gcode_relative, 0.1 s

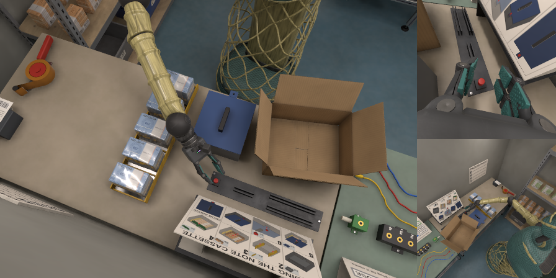R 911 209 100, 25 75 -61, 95 -31 0, 46. Base. Camera 1131 346 1207, -28 -19 -94, -53 85 -2

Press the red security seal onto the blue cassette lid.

G91 G1 X0.6 Y2.1 Z-6.9 A0.0 B0.0 C0.5 S45.8
